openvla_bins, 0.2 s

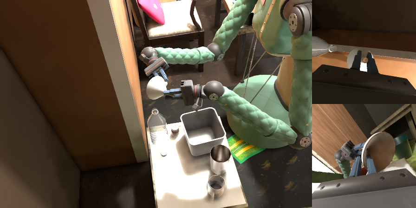R 35 -111 1440, 34 67 -66, -80 58 18, 17. L 50 -41 1377, -96 8 27, -23 -76 -61, 17. Camera 1866, -10 -63 -77

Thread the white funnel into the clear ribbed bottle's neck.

128 128 128 128 128 128 33 128 128 128 128 128 128 33
